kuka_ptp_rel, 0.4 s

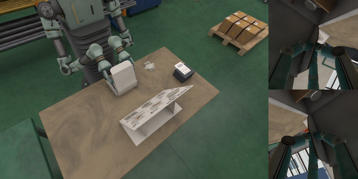R joints 27 14 -47 124 23 -117 59, 539 -90 124, 85 -6 -52, 49 44 76, 0, tips 0 -7 146, 9 4 146, -4 2 145. L joints 26 12 -45 124 21 -114 55, 540 81 124, 85 4 -52, -48 44 -76, 0, tips 0 7 146, 9 -5 146, -4 -2 146. Torso joints 402. Base. Camera 1013 -294 846, -39 34 -85, 60 80 4

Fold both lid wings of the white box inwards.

R: PTP_REL {A1 -2.13, A2 6.74, A3 -12.58, A4 -2.94, A5 -24.21, A6 14.45, A7 8.42}
R: GRIP(19.5)
L: PTP_REL {A1 -2.36, A2 7.34, A3 -12.35, A4 -3.00, A5 -24.21, A6 15.64, A7 8.65}
L: GRIP(20.1)
